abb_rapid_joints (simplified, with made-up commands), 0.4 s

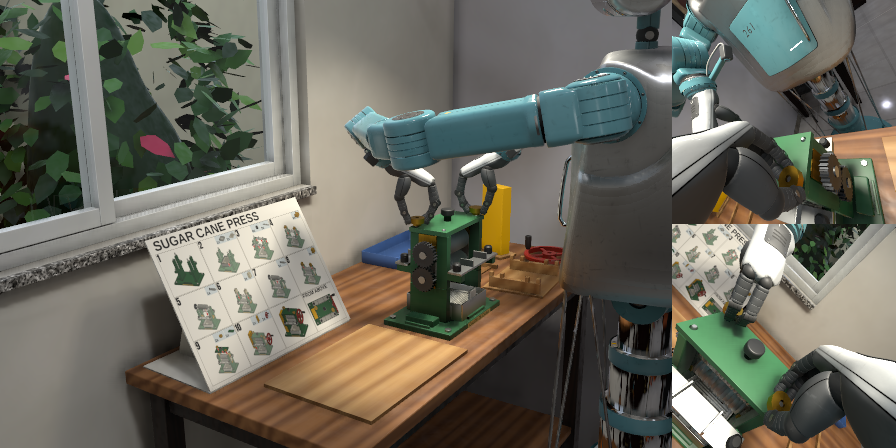R joints 74 32 -87 130 36 -95 89, 396 -70 235, 0 1 -100, 100 7 0, 22, tips 17 29 124, 22 65 125, 4 67 125. L joints 81 19 -82 63 115 -91 -95, 462 78 236, 0 -1 -100, 75 66 0, 22, tips 18 -28 124, 21 -66 126, 4 -63 124. Torso joints 404. Base. Camera -343 1433 647, 58 -77 -26, -80 -60 -2
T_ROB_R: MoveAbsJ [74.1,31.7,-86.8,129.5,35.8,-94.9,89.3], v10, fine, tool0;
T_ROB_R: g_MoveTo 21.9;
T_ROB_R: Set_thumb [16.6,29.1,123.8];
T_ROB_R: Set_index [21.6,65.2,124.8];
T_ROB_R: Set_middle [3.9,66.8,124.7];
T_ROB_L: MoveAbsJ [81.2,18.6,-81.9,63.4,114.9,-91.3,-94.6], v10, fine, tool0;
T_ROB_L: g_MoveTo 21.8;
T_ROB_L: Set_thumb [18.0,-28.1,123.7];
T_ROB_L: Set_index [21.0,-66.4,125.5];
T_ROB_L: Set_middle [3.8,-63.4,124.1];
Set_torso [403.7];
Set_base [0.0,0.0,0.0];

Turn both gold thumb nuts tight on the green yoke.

T_ROB_R: MoveAbsJ [75.6,35.4,-88.2,130.2,36.8,-86.5,80.1], v40, fine, tool0;
T_ROB_R: g_MoveTo 27.3;
T_ROB_R: Set_thumb [15.8,26.4,124.1];
T_ROB_R: Set_index [21.9,69.1,125.1];
T_ROB_R: Set_middle [4.6,70.1,125.0];
T_ROB_L: MoveAbsJ [80.7,22.5,-82.0,69.2,114.3,-84.4,-85.1], v60, fine, tool0;
T_ROB_L: g_MoveTo 27.2;
T_ROB_L: Set_thumb [18.5,-24.3,123.9];
T_ROB_L: Set_index [21.7,-68.3,125.7];
T_ROB_L: Set_middle [3.7,-66.1,123.8];
Set_base [-0.1,0.0,0.0];
